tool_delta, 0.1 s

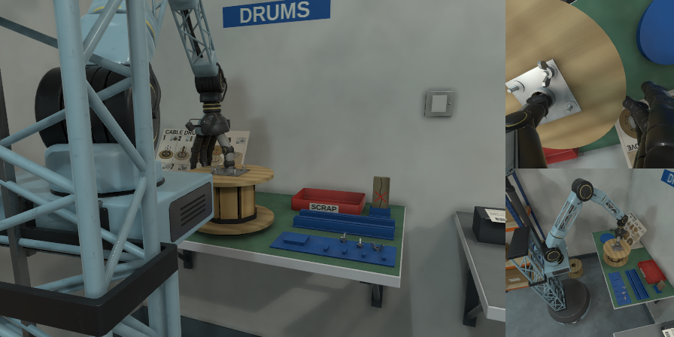R -125 232 1207, 4 100 -5, -64 6 76, 116, tips 0 -73 176, 30 95 176, 0 66 178, -30 94 176. Base. Camera 1231, 0 20 98, 100 1 0

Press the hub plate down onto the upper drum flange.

R501499499501500498486t500506501i500500500m500490501r500500500 B500500500
